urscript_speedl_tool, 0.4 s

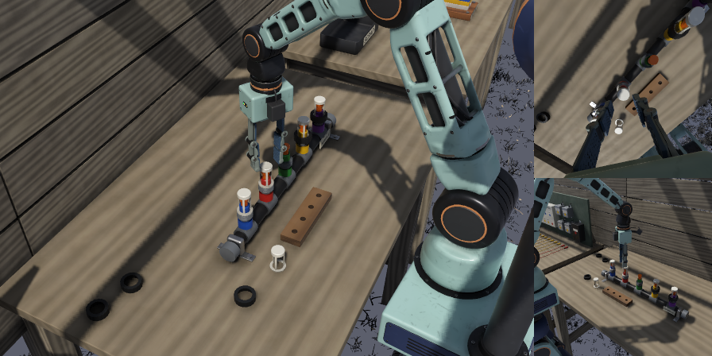R -9 825 1027, 0 100 0, 87 0 49, 44. Base. Camera 1004, -1 65 76, 100 1 0

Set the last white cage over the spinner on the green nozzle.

speedl(in_tool([-0.197, -0.077, -0.003, 0.00, 0.00, 0.00]), a=5)
rq_move(173)
set_base([0.000, 0.000, 0.000])
